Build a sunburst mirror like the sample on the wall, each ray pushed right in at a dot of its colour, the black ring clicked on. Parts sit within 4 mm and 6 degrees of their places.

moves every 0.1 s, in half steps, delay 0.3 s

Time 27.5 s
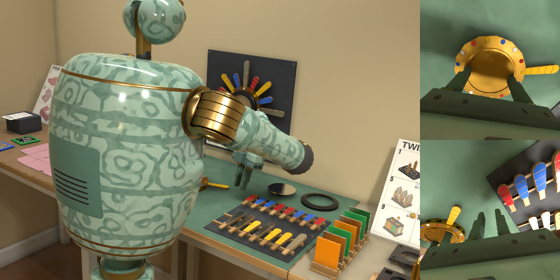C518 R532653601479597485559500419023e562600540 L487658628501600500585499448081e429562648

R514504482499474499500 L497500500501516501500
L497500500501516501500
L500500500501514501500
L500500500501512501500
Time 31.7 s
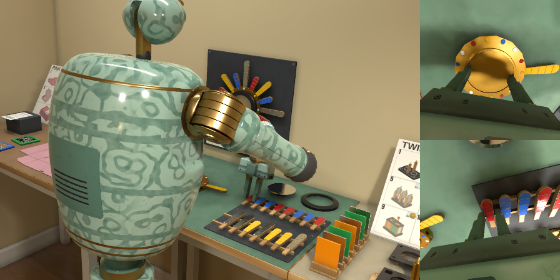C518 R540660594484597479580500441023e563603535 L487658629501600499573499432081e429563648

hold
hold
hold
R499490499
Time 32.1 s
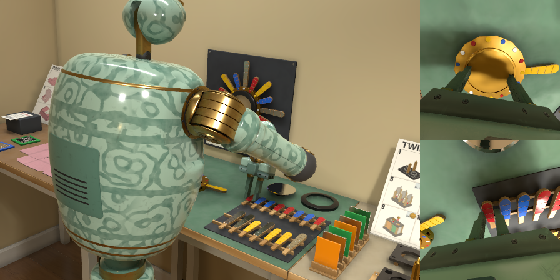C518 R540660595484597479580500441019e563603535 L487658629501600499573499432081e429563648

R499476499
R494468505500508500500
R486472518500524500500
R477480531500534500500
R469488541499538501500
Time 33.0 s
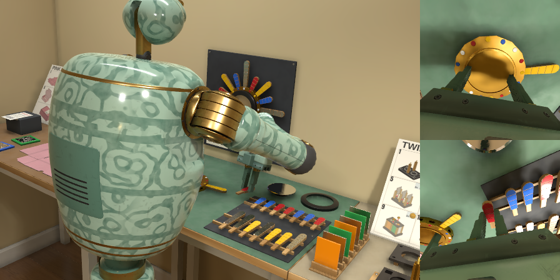C518 R536653601480596482566500425019e563599540 L487658629501600499573499432081e429563648

R464498553501538499500
R464498553501538499500
R465504550501540499500
R468516548501540501500
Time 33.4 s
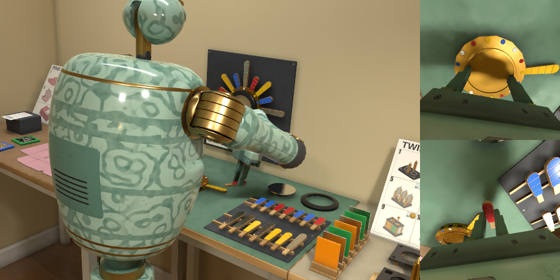C518 R529653612476596488542500409019e557598547 L487658629501600499573499432081e429563648

R474524540501540501500
R481524530500540500500
R489518518501530499500
R494508508501514499500
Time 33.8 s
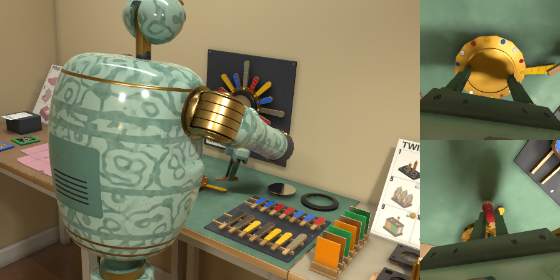C518 R522654623474596496514500401019e550598554 L487658629501600499573499432081e429563648

hold
hold
hold
hold
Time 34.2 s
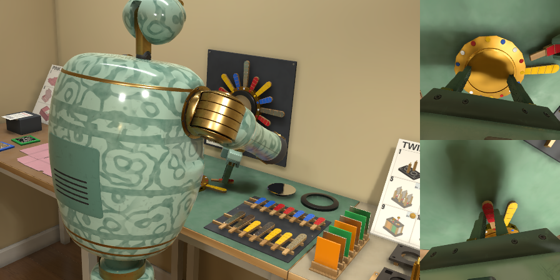C518 R519658628474597502493500400019e547599555 L487658629501600499573499432081e429563648

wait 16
R497510497
R495520497500496500500
R493518498
R492506500
R489500499
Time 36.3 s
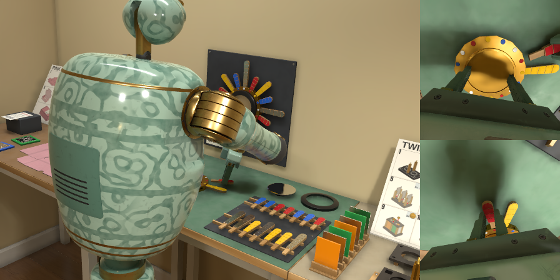C518 R519660627474597502494500400019e546599555 L487658629501600499573499432081e429563648

R484498501
R477498502
R472498501
R473500500
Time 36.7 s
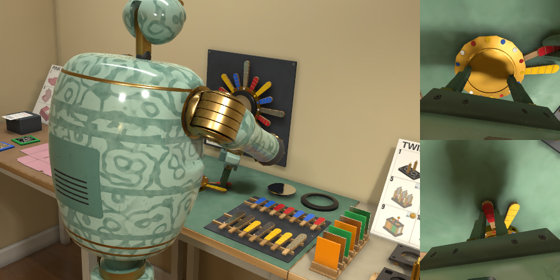C518 R517661627474597501495500400019e545600556 L487658629501600499573499432081e429563648

R477500499
R483498499
R487498501
hold
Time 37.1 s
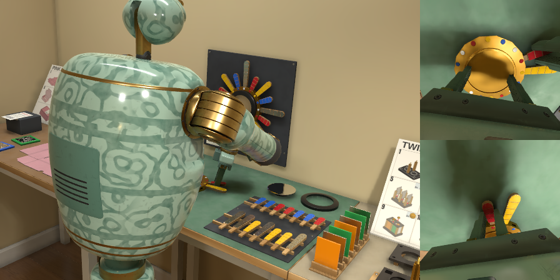C518 R512661628474597501495500400019e543601557 L487658629501600499573499432081e429563648

R497498500500500500510
R497498500501500501505
hold
R500500497
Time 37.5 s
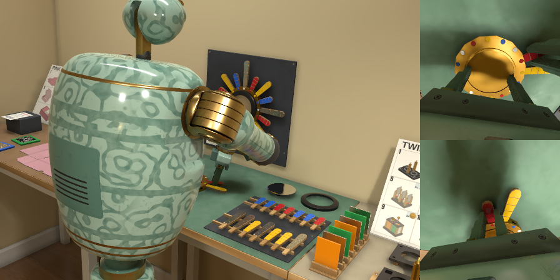C518 R510661628474597501495500400019e542601557 L487658629501600499573499432081e429563648

R500498497
R501484499
R502468496500498500500
R506464476499490499500
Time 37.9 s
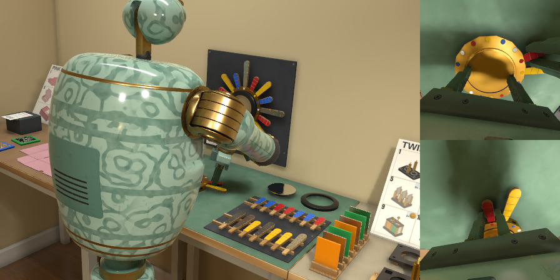C518 R510661628474596502495500400024e542601557 L487658629501600499573499432081e429563648

R507468451499478499500 L499500499501502501500
R510476424500470500500 L499500499501506501500
R511484407500464500500 L499500499501510501500
R513494394500464500500 L499500499501512501500
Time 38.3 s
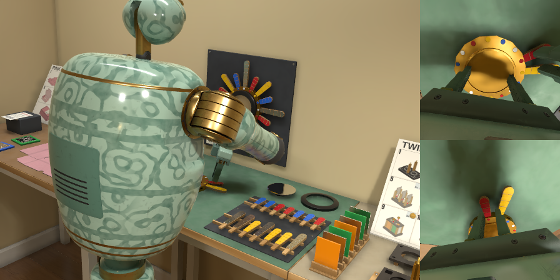C518 R511655625474597500500500400024e545600556 L487658629501600499573499432081e429563648

R513498392499464501500 L499500499501514501500
R513500389497462500500e546514432 L499500499501516501500
R513502389497462500500 L499500499501516501500
R513500389497464500500 L497500500501514501500
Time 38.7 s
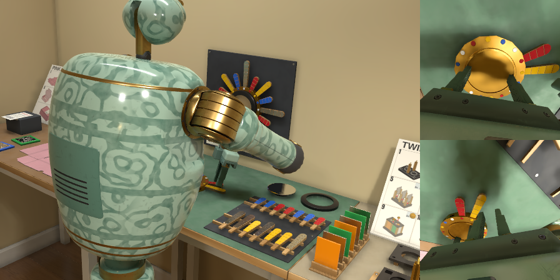C518 R513652606475597495524501403024e557601545 L487658629501600499569499428081e429563648

R513500389497464500500 L497500500501514501500
R512500390499462501500 L499500499501516501500
R513502392499462501500 L500500500501516501500
R514506399499464499500 L500500500501514501500
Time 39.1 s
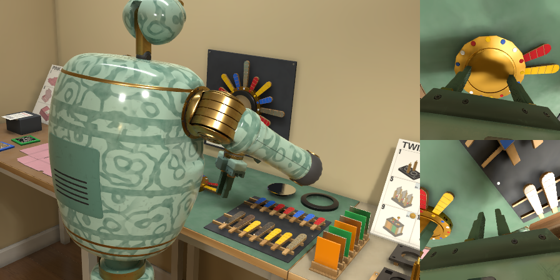C518 R516652583477597488549501413024e566603530 L487658628501600499562499422081e428564648

R512510409499466499500 L499500501501514501500
R510510430497470500500 L497500500501514501500
R506508449497474500500 L499500499501514501500
R503504473499484501500 L500500500501514501500
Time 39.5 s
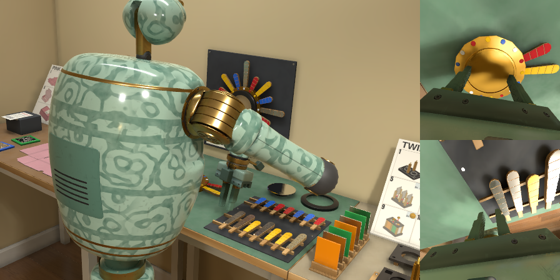C518 R518653562481597483569501428024e572603515 L487658629500600499554499416081e428564648

R501502489 L499500499501514501500
L499500499501512501500
L497500500501510501500
hold
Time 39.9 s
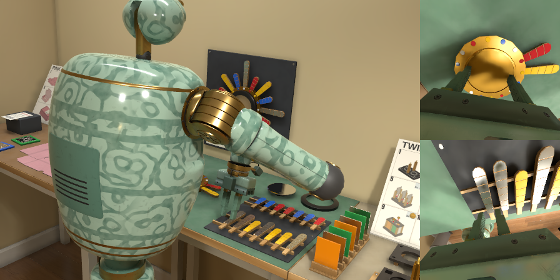C518 R519654553483596480579501439024e574603508 L487658629500600499546499411081e428564648

hold
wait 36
R500510497500498497500
R500520497500496497500
R500522500
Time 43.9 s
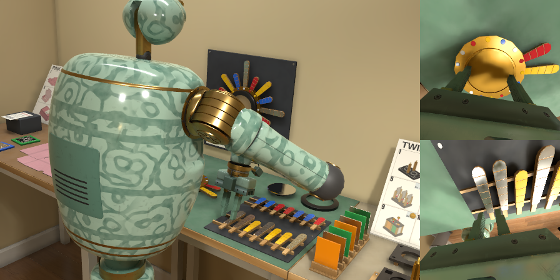C518 R519655553483596479579501439024e574603508 L487658628500600499542499409081e428565648

R501518504500498500500e490516495
R505512509
R508504512
R505500509
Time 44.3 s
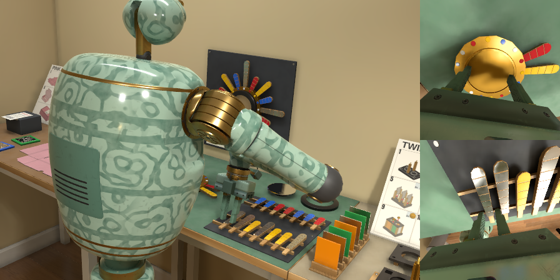C518 R519658553485597479581500441024e573604507 L487658628500600499542499409081e428565648

R503500503
hold
R500498500500500500476
hold
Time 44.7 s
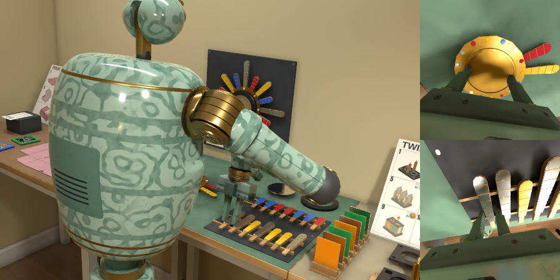C518 R521659555485596479581500441024e572606508 L487658628500600499542499409081e428565648

hold
hold
R499498499
R499484499
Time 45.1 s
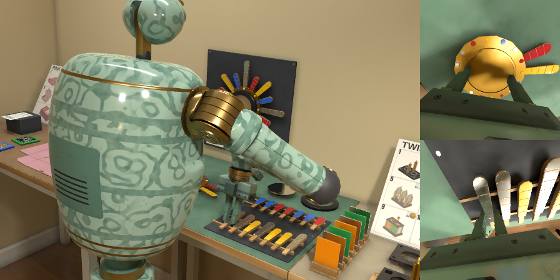C518 R521659555485596479581500441017e572606508 L487658628500600499542499409081e428565648

R498470504501502499500
R497468524500512500500
R497476545500524500500
R496484571500532500500
R495490588500536500500
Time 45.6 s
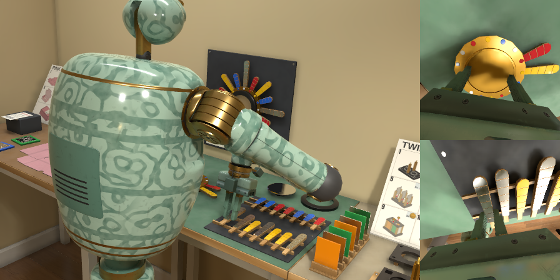C518 R521656555485597480580500440017e573604508 L487658628500600499542499409081e428565648

R496494598501536501500
R496496603503538500500
R496498603501538499500e468506563
R496498603501538499500
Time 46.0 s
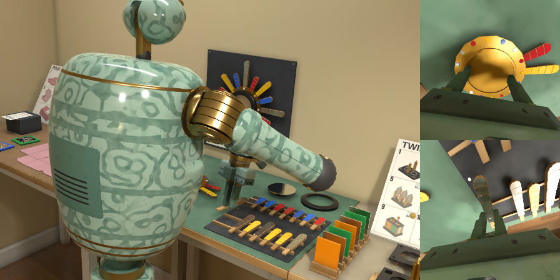C518 R520653571480596483564499423017e572602518 L487658628500600499542499409081e428565648

R496500603503536500500
R497500602503536500500
R497498605501538499500
R496500603501538499500
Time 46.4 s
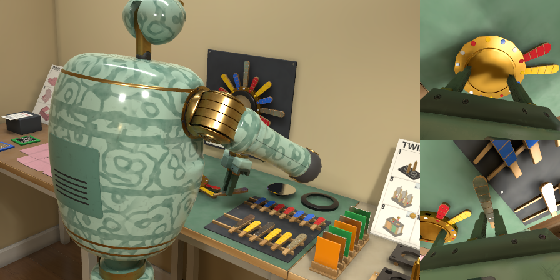C518 R520652593477597489541499409017e566602532 L487658629500600499542499409081e428565648

R496512595501538499500
R498522585503536500500
R499526568503532500500
R500524548501526499500
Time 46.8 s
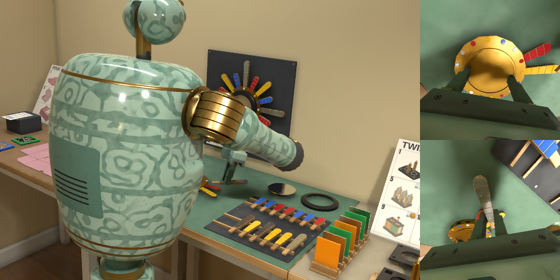C518 R519653614474597495516499401017e557600546 L487658629500600499542499409081e428565648

R500514524501516499500
hold
R501502499501502499500
hold
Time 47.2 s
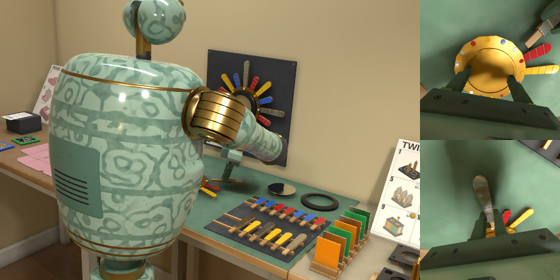C518 R519658627474597501495499400017e547600555 L487658629500600499542499409081e428565648

hold
hold
hold
hold
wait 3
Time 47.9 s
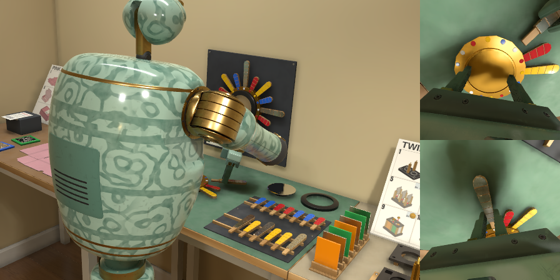C518 R519658627474597502493500400017e547600555 L487658629500600499542499409081e428565648

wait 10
R496510501
R491520502
R490516501
R490506501
R489500499
R484498501
R479498500
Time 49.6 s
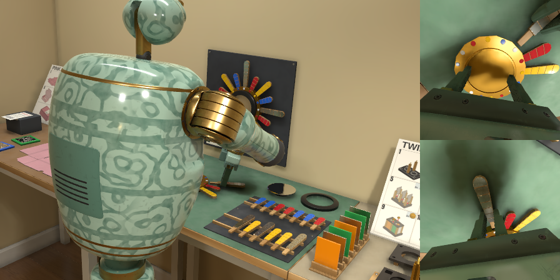C518 R518661627474597502493500400017e545601555 L487658629500600499542499409081e428565648

R472500501
R472500501
R476498500
R483498499
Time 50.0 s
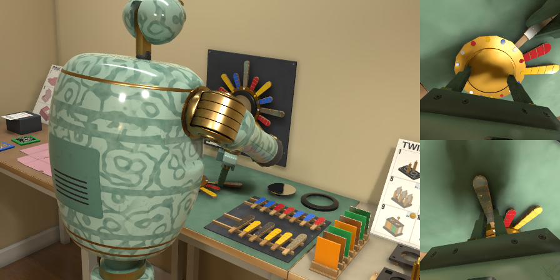C518 R515661628475597502493500400017e544601556 L487658629500600499542499409081e428565648

R490500501
R494500500
R496498501500500500510
R496500501500500500507
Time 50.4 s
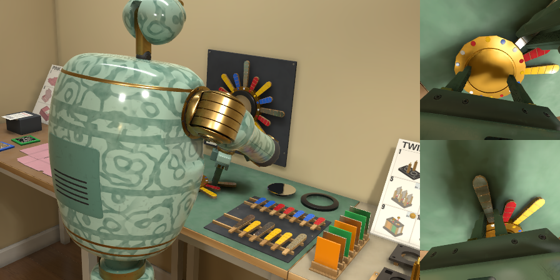C518 R510661628475597502493500400017e542602557 L487658629500600499542499409081e428565648

R500496500
R503484497
R506468495500498500500
R515464484500486500500
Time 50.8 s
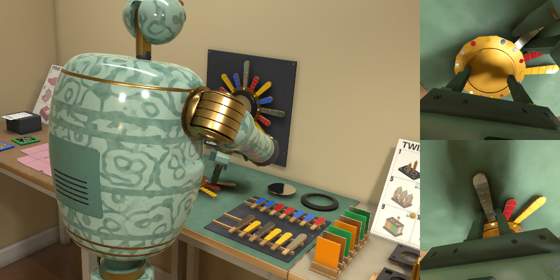C518 R509661628475597502493500400024e541602557 L487658629500600499542499409081e428565648

R526464469501470501500
R541474453500462500500 L499500499501506501500
R550484442500460500500 L499500499501510501500
R557492435500460500500 L499500499501514501500
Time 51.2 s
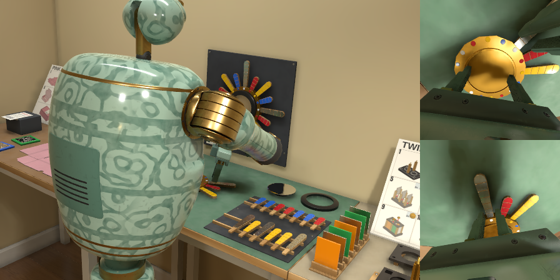C518 R511656627475597501497500400024e544600557 L487658629500600499542499409081e428565648

R559498431499460501500 L499500499501516501500
R559500431497460500500 L499500499501518501500
R559500431499460499500 L500500500501516501500
R562500431500460500500 L500500500501516501500
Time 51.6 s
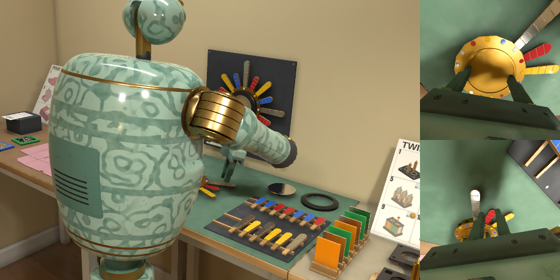C518 R521652616475597495525501403024e554600549 L487658629500600499537499407081e428565648

R560502433499460501500 L500500500501516501500
R556506437497460500500 L497500500501516501500
R548508443499460499500 L497500500501516501500
R539508454500460500500 L497500500501516501500
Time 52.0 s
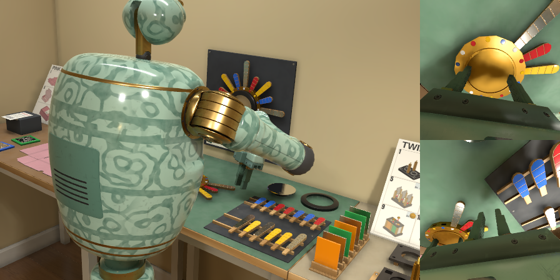C518 R533652601478597488551501414024e564600538 L487658629500600499526499404081e427565648

R530508468500464500500 L499500499501516501500
R517506483497478500500 L499500499501516501500
L499500499501514501500
R499498499500498500500 L499500499501512501500
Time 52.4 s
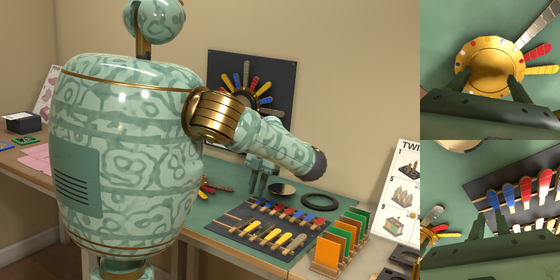C518 R543654590482597482574501432024e569600529 L487658629500600499516499401081e427566648

L499500499501510501500
L497500500501508501500
hold
hold
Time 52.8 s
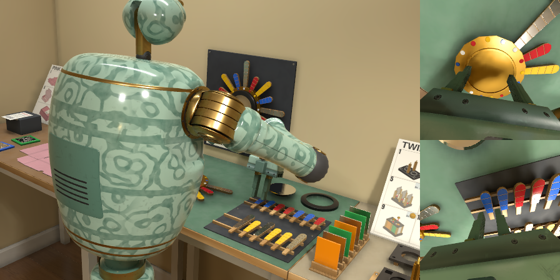C518 R545654588484596479580501440024e569600528 L487658629500600499507499400081e427566648

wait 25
R499510501
R500520503499498499500
R500522503
R503518503
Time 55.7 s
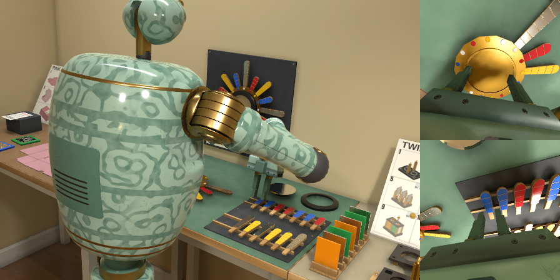C518 R545654588484597480580501440024e569600528 L487658628500600499504499400081e427566648

R507512507
R508504512
R505500509
hold
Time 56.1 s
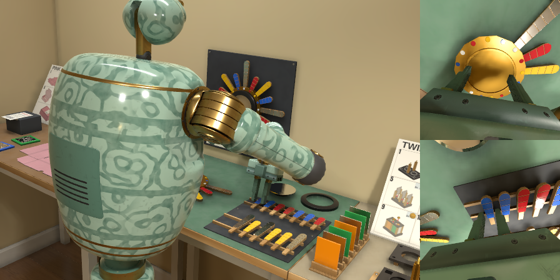C518 R546659588485596479581500441024e567602529 L487658628500600499504499400081e427566648

hold
R499498499501500499476
hold
hold
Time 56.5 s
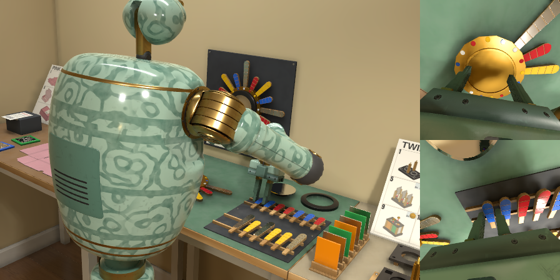C518 R547660590485596479581500441024e567603530 L487658628500600499504499400081e427566648

hold
R499498501
R499484501
R497470503500502500500
R489468512500516500500
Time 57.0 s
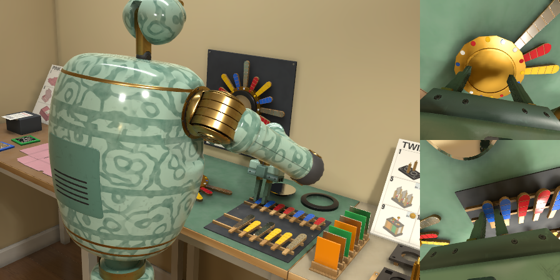C518 R547659590485597479581500441019e567603530 L487658628500600499504499400081e427566648

R476474527499530501500
R465482542499538501500
R457488551500540500500e475500538
R453494558501540499500
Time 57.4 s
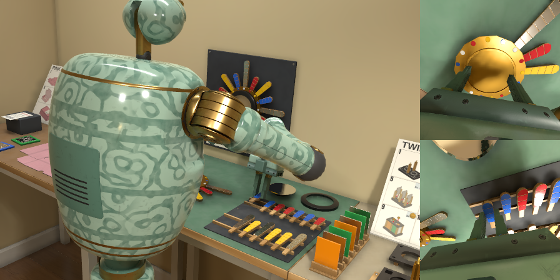C518 R546655592484597480576500435019e568600531 L487658628500600499504499400081e427566648

R451498560503540500500
R453500561503540500500
R453498561500540500500
R453498561500538500500
